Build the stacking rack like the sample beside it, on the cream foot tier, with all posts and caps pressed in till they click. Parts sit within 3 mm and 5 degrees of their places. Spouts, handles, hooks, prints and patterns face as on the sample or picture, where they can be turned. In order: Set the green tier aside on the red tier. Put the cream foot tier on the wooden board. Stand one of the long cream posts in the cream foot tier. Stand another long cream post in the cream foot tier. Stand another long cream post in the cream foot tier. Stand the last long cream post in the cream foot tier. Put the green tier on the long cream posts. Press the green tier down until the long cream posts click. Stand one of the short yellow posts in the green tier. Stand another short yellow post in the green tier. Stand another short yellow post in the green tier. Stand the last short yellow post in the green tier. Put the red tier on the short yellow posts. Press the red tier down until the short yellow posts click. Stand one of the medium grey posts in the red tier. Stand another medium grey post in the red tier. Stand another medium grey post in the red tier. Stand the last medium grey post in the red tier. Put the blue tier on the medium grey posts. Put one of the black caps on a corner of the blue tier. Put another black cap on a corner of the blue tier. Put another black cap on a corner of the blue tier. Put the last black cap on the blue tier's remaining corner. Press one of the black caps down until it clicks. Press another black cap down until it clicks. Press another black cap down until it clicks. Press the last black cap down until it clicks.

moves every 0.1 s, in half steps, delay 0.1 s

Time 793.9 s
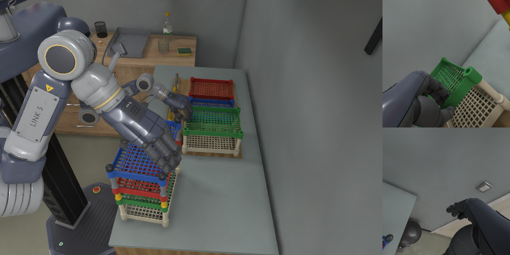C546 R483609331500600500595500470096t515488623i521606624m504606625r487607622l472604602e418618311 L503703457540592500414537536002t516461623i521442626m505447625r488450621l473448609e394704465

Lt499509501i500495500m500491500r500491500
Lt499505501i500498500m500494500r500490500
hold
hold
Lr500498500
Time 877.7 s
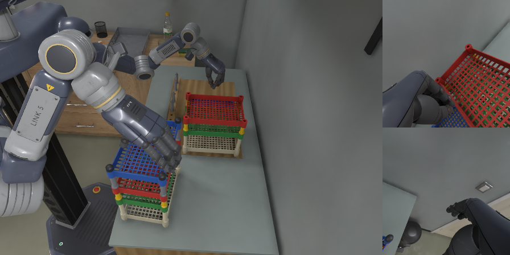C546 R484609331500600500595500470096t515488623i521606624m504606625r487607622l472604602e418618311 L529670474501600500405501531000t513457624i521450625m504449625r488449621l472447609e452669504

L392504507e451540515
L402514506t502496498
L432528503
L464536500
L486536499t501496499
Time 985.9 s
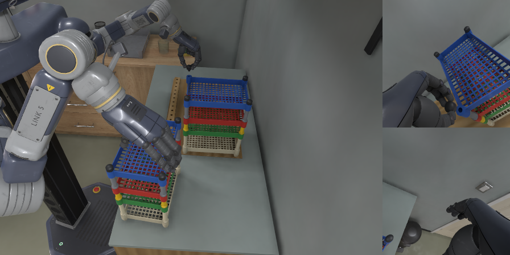C546 R484609331500600500595500470096t515488623i521606624m504606625r487607622l472604602e418618311 L505648476501600500400501505015t515469624i524439625m506440625r490458556l478459551e435631534

hold
L500512498i498507498m500504499l500499500
L500524498
L500528498
L500528500
L498526500
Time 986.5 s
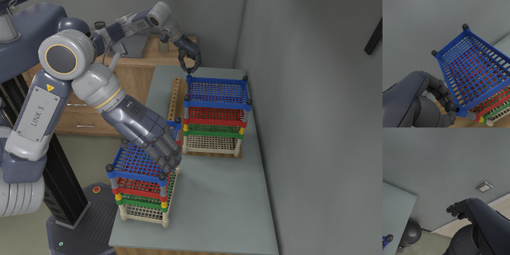C546 R483609331500600500595500470096t515488623i521606624m504606625r487607622l472604602e418618311 L505652476501600500400501505015t515469624i523439625m506440625r490458556l478458551e434634534

L496518498
L496508498
L498502498
hold
hold
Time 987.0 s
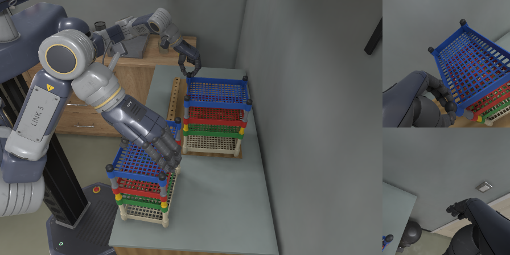C546 R483609331500600500595500470096t515488623i521606624m504606625r487607622l472604602e418618311 L505656476501600500400501505015t515469624i523439625m506440625r490457556l478458551e433637534

Lt500493498i499505498
Lt500498500i500502500m500501500
Lt500501500i500499500m500499500
Lt500502500i500498500m500498500
Lt500503500i500496500m500496500
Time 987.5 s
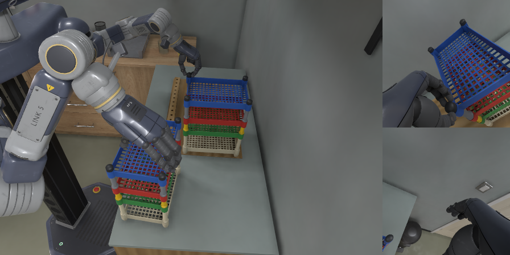C546 R483609331500600500595500470096t515488623i521606624m504606625r487607622l472604602e418618311 L505656476501600500400501505017t514471624i524438625m506440626r490457556l478458551e433637534

Lt500504500i500495500m500495500
Lt501504500i500495500m500493500r500500503l501502502
Lt501501500i500496500r500501504l500501503
Lr500502507l501502505
Lr500501504l500501503
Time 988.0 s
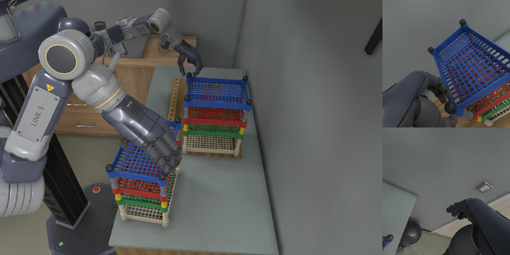C546 R483609331500600500595500470096t515488623i521606624m504606625r487607622l472604602e418618311 L505657476501600500400501505028t515475624i524432625m506432626r490458559l478459553e433637534

Lr500499503l501502503
Lr500500502l501501503
Lr500500502
Lt500501501
Lr500500501l500500501
L496494500r500501501
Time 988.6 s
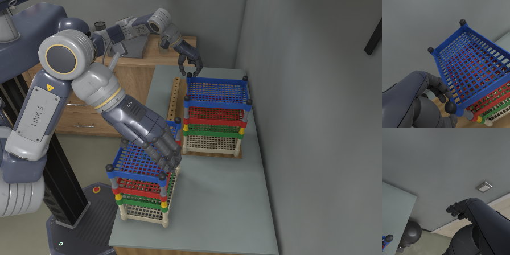C546 R483609331500600500595500470096t515488623i521606624m504606625r487607622l472604602e418618311 L505656476501600500400501505029t515475624i524431625m506431626r490459565l479461558e433637534

L496488500
L498478500r500501501
L498470500e508478497
L498468498e506476499
L498470498
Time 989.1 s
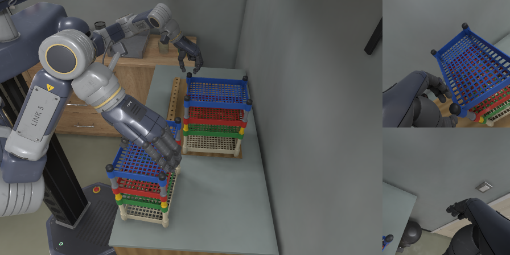C546 R483609331500600500595500470096t515488623i521606624m504606625r487607622l472604602e418618311 L505652476501600500400501505029t515476625i524431625m506431626r490460566l479461559e434635534

L498482500
hold
hold
L495498486t500494500i500504500m500505500
L494496466t500493500i500505500m500506500
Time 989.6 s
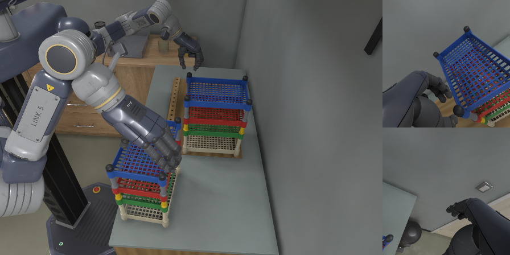C546 R483609331500600500595500470096t515488623i521606624m504606625r487607622l472604602e418618311 L505648476501600500400501505029t515476625i524431625m506431626r490460566l479461559e435632533

L494494438t500493500i500505500m500506500
L491492412t500493500i500505500m500506500e556468462
L489490397500500502500t500494500i500505500m500506500e567460449
L489488393t500494500i500505500m500506500e570464440
L489492397498500500500t500494500i500506500m500506500e566472435
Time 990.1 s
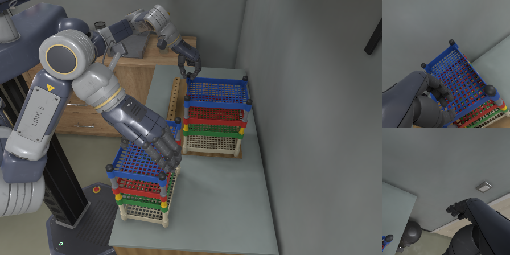C546 R484609331500600500595500470096t515488623i521606624m504606625r487607622l472604602e418618311 L504647454500600500400500505009t515465625i524439626m506441626r490460566l479461559e447626525

L488502407t500493499i500506499m500506499e556478436
L492514439i500506499m500506499
L495526470i500505500
L495532490
L496532500t500496499i499500500m500502499
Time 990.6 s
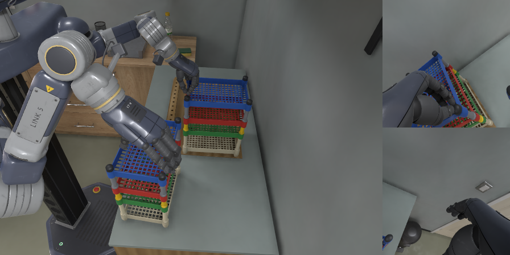C546 R483610330500600500595500470096t515488623i521606624m504606625r487607622l472604602e418618311 L503650436500600500400500505000t515458625i524447626m506449625r490460566l479461559e459622512

L498530502t500494498i499500499m500502499r500499498l500499498
L498532500i500500499r500500497l501499498
L496538500t501489497i500503499m500502500r500500497l501499498
L496544502t501488496i499504499m500503500r500500497l501500498
Lt501492497i499502499m500502500r500500497l500500498
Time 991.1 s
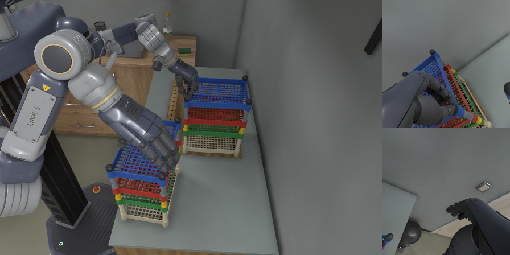C546 R482609330500600500595500470096t515488623i521606624m504606625r487607622l472604602e418618311 L502654436502600499400502505000t515457624i524448625m506450623r490460563l479460557e460625513

L498544504r500499498
L500544504t501493498m500502501l500499499
Le496512504
hold
hold
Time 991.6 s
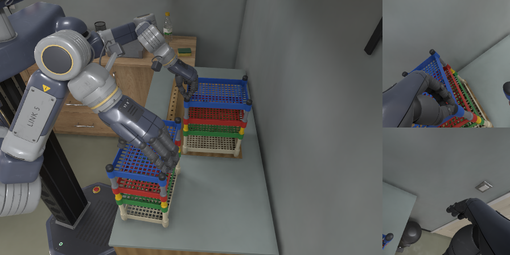C546 R482609331500600500595500470096t515488623i521606624m504606625r487607622l472604602e418619311 L502654436502600499400502505000t515457624i523447625m506450623r490459561l479460555e460625513

L501530506
L501514506
L502486504
L510458503
L538448500t500492497i500503499m500503499e508470483
